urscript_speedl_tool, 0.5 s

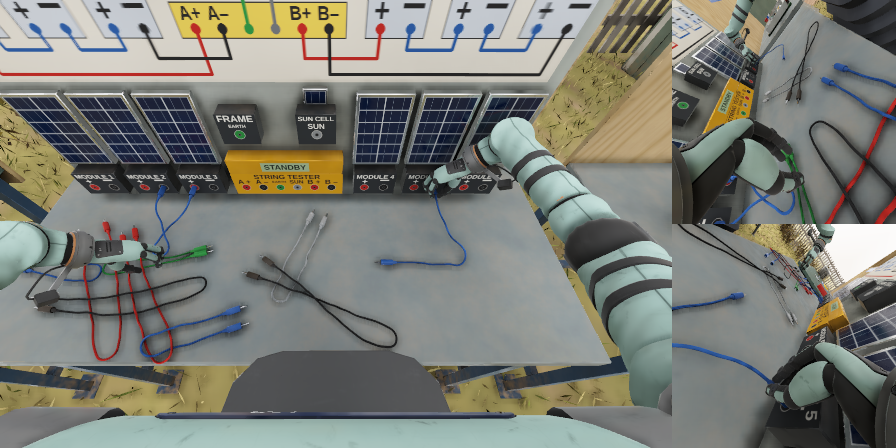R 265 547 483, 0 99 12, -100 0 0, 5, tips 18 32 104, 18 48 106, 3 51 107. L -409 542 269, -5 99 13, -90 1 -43, 26, tips 13 -20 105, 18 -58 105, 3 -58 105. Base. Head 0 54. Camera 631, 0 82 57, 100 0 0

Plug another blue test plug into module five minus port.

speedl(in_tool([0.018, 0.002, -0.039, -0.01, -0.01, -0.09]), a=5) # right
rq_move(189) # right
set_thumb([-0.007, -0.022, 0.000]) # right
set_index([0.001, 0.020, 0.000]) # right
set_middle([0.000, 0.017, -0.002]) # right
speedl(in_tool([-0.001, -0.001, 0.000, 0.00, 0.00, 0.00]), a=5) # left
rq_move(173) # left
set_thumb([0.000, 0.000, 0.000]) # left
set_index([0.000, 0.000, 0.000]) # left
set_middle([0.000, 0.000, 0.000]) # left
set_base([-0.001, 0.000, 0.000])
set_head([0.00, 0.00])
